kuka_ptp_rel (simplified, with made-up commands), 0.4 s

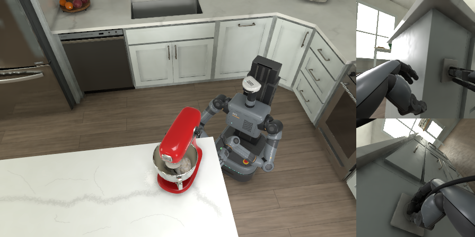R joints 19 28 -24 123 -19 -54 146, 633 -134 701, 77 64 6, 64 -75 -16, 23, tips 12 28 123, 25 65 125, 6 69 125, -13 57 121. L joints 28 20 -48 127 -31 -79 100, 545 -16 655, 69 -49 -54, -72 -52 -46, 55, tips 17 -11 124, 27 -83 124, 6 -83 124, -16 -83 121. Torso joints 181. Base. Camera 1444 399 2255, -52 -39 -76, -58 81 -2

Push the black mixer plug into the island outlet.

R: PTP_REL {A1 -1.12, A2 1.12, A3 0.25, A4 1.39, A5 -0.55, A6 -0.33, A7 0.86}
R: GRIP(7.7)
L: PTP_REL {A1 0.01, A2 -0.08, A3 -0.21, A4 0.01, A5 -0.24, A6 -0.10, A7 0.04}
L: GRIP(55.6)
SET_torso({t1 0.9})
SET_base({forward 0.2, left 0.0, turn_left 0.19})
